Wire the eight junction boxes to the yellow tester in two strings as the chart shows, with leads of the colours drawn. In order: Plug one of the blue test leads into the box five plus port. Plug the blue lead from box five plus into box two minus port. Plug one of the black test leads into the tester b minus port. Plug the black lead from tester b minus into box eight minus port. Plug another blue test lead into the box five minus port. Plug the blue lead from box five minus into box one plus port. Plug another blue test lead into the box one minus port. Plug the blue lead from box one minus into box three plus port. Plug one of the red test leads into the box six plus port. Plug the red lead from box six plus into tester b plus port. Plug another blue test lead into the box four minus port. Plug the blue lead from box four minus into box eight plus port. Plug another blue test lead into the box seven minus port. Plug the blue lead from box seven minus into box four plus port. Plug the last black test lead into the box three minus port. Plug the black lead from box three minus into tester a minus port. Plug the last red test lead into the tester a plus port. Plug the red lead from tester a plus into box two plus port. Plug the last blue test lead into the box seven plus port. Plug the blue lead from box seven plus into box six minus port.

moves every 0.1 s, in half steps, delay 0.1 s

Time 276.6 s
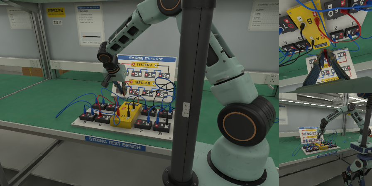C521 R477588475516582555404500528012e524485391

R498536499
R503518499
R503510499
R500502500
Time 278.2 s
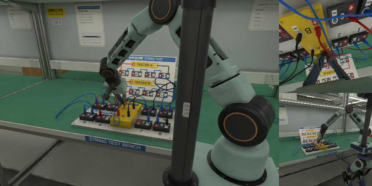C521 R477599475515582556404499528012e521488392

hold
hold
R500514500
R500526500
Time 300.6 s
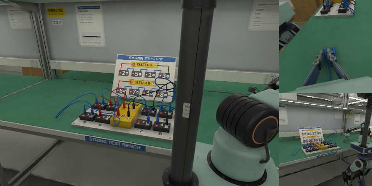C521 R620617447425564481476501597012e650539382

R494510504e514558473
R495488502e508526480
R491456500e504484484
R485416494501500498500e502452479
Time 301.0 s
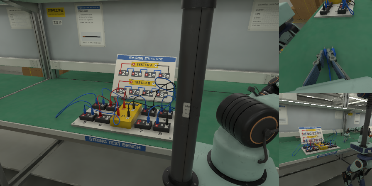C521 R619615448425564482477500597012e653549377

R478394491502500496500e500436473
R471394487502500492500e495424470
R462398483504498484500e489414469
R445408476507496474500
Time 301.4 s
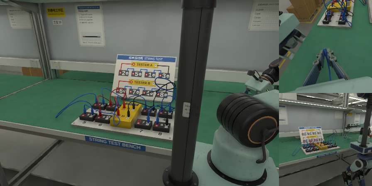C521 R613593445429569483477500597012e652535372

R428428470507494468500
R411450463508490466500e462398465
R402474459511488465500e458410472
R398490457511486465500e451414477
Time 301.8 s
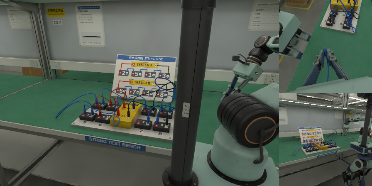C521 R597579438450585485471500596012e646512363

R396498458513484466500e443418489
R397500461515482467500e436422499
R396500462515480467500e427424510
R394500470516478468500e417426522
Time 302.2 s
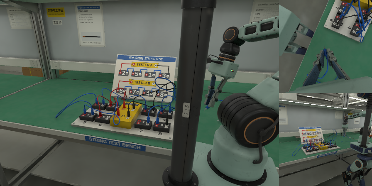C521 R574578429477597490459500591012e633493360

R390502478518476469500e405428532
R388502486520474470500e390432536
R387500492523470469500e371436533
R386500498524468470500
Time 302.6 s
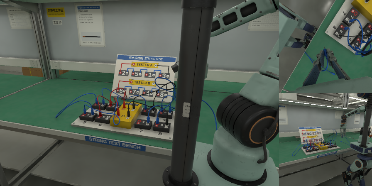C521 R550579424504600502443501582012e611476367

R392502501524468474500
R421500505520474483500
R452498507513482493500
R470500507509488496500
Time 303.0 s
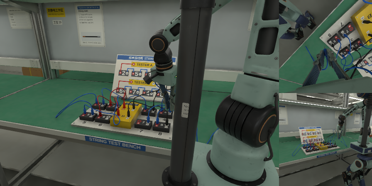C521 R531579424519596520427500568012e579466367

R470502507507488495500
R466500505508488493500e439492473
R468498506510490494500e463498493
R465498507510488494500e486504522
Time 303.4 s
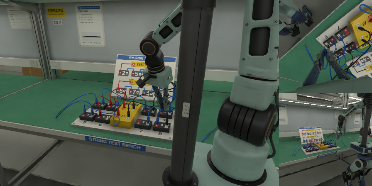C521 R523580425522593529421500561012e566464362

R461502514513482493500e498510553
R453502521516478490500e498516573
R451502522519478489500e490520576
R444504534522474489500
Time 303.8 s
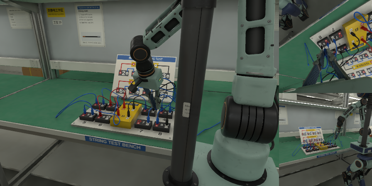C521 R515580428524589540414500551012e566466372

R435506557526466489500
R431522568525468490500
R440548564518478496500
R458568548510486498500e457554584
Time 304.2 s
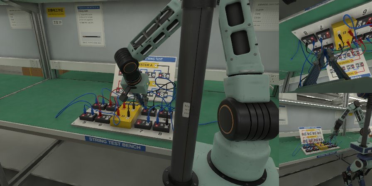C521 R502584440520578559405500532012e558473389

R481578524e465552568
R496568507e475538545
R500548500e484526528
R501528498e492514516
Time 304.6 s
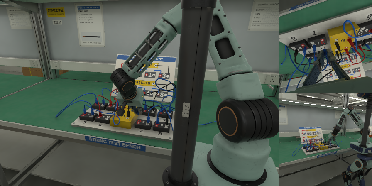C521 R498599445518576562404500528012e549484404

R503514499
hold
hold
R500500500
hold
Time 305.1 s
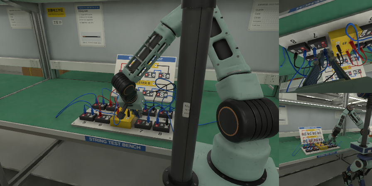C521 R498602445518576562404500528012e548486406

hold
R502502501
R504504502
R504508502
R502510501
R500512500
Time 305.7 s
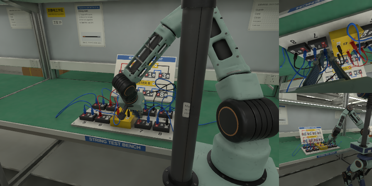C521 R499603445518576562404500528012e548486407

R498512499
hold
hold
hold
